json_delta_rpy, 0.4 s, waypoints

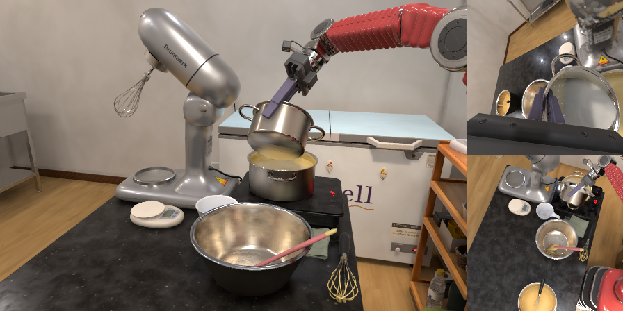R 553 -393 1136, 51 49 -71, -13 -77 -63, 10. Camera 426 500 1335, 23 -92 -33, -97 -24 0

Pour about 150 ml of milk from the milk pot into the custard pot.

{"arm": {"position": {"x": -1.7, "y": -8.5, "z": 7.1}, "rotation": {"roll": 4.1, "pitch": -0.6, "yaw": -0.1}, "grip": 0.00}}
